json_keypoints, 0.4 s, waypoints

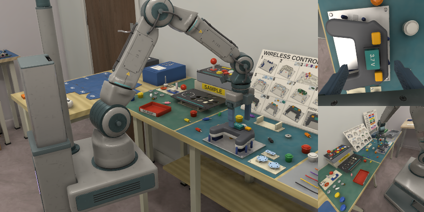R 537 -85 96, 0 0 -100, 97 23 0, 82. Base. Camera -228 -1049 649, 38 85 -37, 90 -43 -5
{"arm": {"points": [536.4, -84.2, 216.5, 486.9, -96.4, 96.5, 586.2, -73.0, 96.5]}, "base": [0.0, 0.0, 0.000]}

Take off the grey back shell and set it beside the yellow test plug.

{"arm": {"points": [537.3, -74.7, 182.4, 487.8, -86.9, 62.4, 587.0, -63.4, 62.4]}}
